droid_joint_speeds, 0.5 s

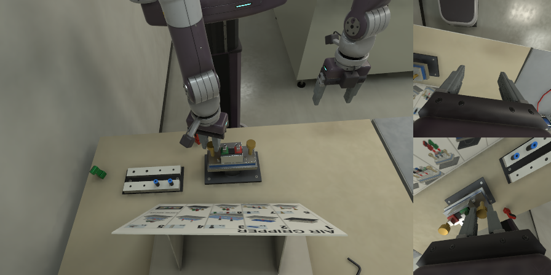R joints -16 48 31 81 1 20 -140, 451 -77 150, 0 0 -100, -42 -91 0, 25. L joints 16 42 20 110 1 8 -23, 386 280 192, 1 0 -100, 12 99 0, 76. Torso joints 943. Base. Camera 838 -75 719, -59 -2 -81, 11 99 -10

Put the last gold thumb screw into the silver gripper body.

[0.00, 0.01, 0.00, -0.02, -0.01, 0.02, 2.07, 1.00, 0.00, 0.00, 0.00, 0.00, 0.00, 0.00, 0.00, 0.19, 0.000, 0.000, 0.000, 0.000]
